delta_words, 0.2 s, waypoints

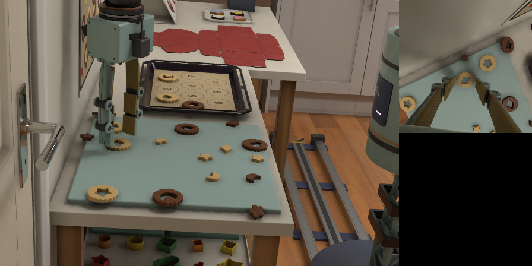R -131 547 1293, 0 100 0, 52 0 85, 67. Camera 1399, 3 39 92, 100 -7 0

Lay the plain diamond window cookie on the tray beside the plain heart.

R down 12 tipaway 0
